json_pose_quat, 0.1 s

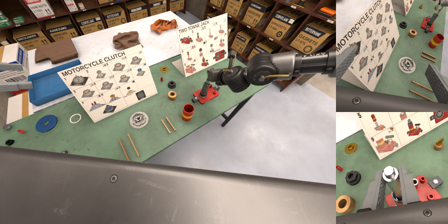R 649 -162 212, 80 22 -56, 27 -96 0, 21. L 361 485 392, 65 -55 -53, -62 -78 5, 110. Base. Camera 117 7 670, 51 5 -86, 11 -99 0
{"right": {"position": [0.649, -0.162, 0.212], "rotation": [0.063, -0.875, -0.118, -0.465], "gripper": 0.021}, "left": {"position": [0.361, 0.485, 0.392], "rotation": [0.182, 0.830, -0.276, 0.449], "gripper": 0.110}, "base": [0.000, 0.000, 0.000]}

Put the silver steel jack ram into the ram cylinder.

{"right": {"position": [0.649, -0.162, 0.171], "rotation": [0.064, -0.875, -0.118, -0.465], "gripper": 0.001}}
